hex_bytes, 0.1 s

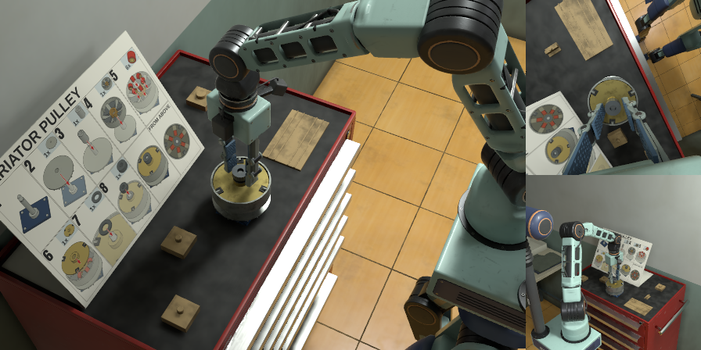R -43 974 789, 0 100 0, 76 0 -65, 40. Base. Camera 1085, 0 78 62, 100 0 0

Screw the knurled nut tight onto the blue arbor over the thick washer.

8008088047FA806553B56800800800
